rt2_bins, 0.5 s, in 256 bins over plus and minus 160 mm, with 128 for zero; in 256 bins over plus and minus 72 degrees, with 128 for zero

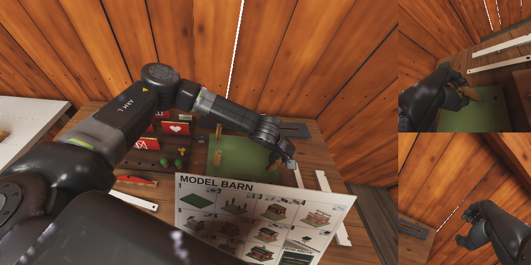R 409 -371 1290, 49 9 -86, 85 15 50, 40, tips 15 20 124, 21 74 125, 4 74 125, -12 75 122, -27 77 109. L 425 -135 907, -4 -3 -100, -64 77 0, 16, tips 9 -35 125, 24 -67 125, 3 -64 122, -10 -40 66, -21 -39 59. Base. Head 22 51. Camera 67 26 1427, 57 24 -79, 38 -93 -1

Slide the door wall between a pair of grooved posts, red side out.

0 128 128 128 128 128 128 149 128 128 128 128 128 128 128 128 128 128 128 128 128 128 128 128 128 128 128 128 128 128 131 142 128 128 119 128 129 116 130 128 128 128 128 128 128 128 128 128 128 128
